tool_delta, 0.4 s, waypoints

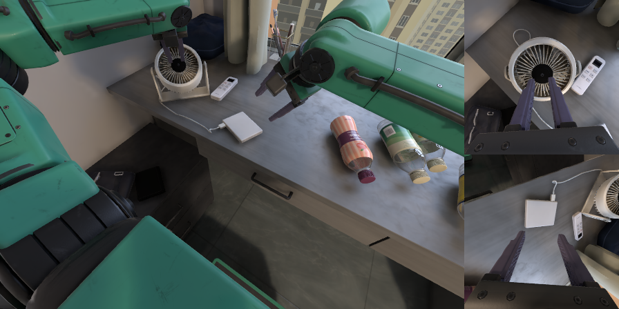R 85 285 377, -29 85 44, -47 -53 70, 59. L -164 260 567, -13 85 51, 97 0 26, 24. Camera 416, 0 79 62, 100 0 0

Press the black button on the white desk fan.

R500499501500500500521 L503501528501500501476
